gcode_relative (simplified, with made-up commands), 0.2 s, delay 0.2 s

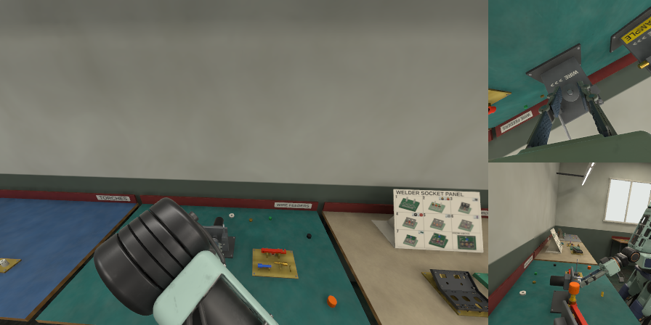R 464 386 112, 80 25 -54, -13 96 26, 38. Base. Camera 10 153 769, 88 18 -44, 20 -98 0

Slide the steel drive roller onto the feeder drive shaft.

G91 G1 X4.0 Y0.3 Z0.1 A0.0 B0.0 C0.0 S26.8
